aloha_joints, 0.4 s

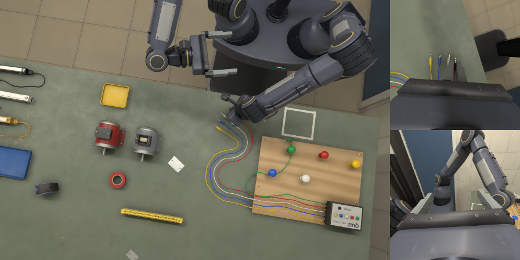R joints 26 9 5 113 47 107 47, 290 -159 1151, -30 95 -7, 95 30 5, 110. L joints -31 52 3 94 -2 43 102, 405 -107 875, -12 -28 -95, -92 40 0, 6. Torso joints 496. Base. Camera 674 -182 2056, -14 -4 -99, -21 98 -1
[-0.547, 0.900, 0.051, 1.633, -0.038, 0.745, 1.788, 0.06, 0.459, 0.153, 0.089, 1.967, 0.817, 1.874, 0.821, 1.00, 0.496, 0.000, 0.000, 0.000]

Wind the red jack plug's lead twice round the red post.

[-0.543, 0.891, 0.051, 1.620, -0.036, 0.767, 1.785, 0.00, 0.459, 0.153, 0.089, 1.967, 0.817, 1.874, 0.821, 1.00, 0.496, 0.000, 0.000, 0.000]
